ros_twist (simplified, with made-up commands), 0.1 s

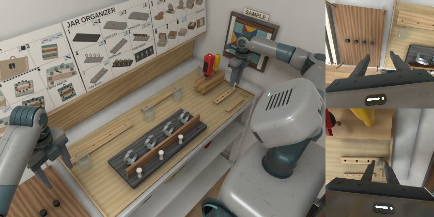R 509 -644 65, 0 0 -100, -14 -99 0, 36. L 564 354 185, 0 0 -100, 26 -97 0, 77. Base. Camera 13 413 887, 52 -51 -68, -70 -71 0

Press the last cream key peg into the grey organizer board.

right_twist: {linear: {x: 0.003, y: 0.002, z: 0.001}, angular: {x: 0.00, y: 0.00, z: 0.00}}
right_gripper: {position: 0.036}
left_twist: {linear: {x: 0.000, y: 0.000, z: 0.000}, angular: {x: 0.00, y: 0.00, z: 0.00}}
left_gripper: {position: 0.077}
cmd_vel: {linear: {x: 0.000, y: 0.000}, angular: {z: 0.00}}
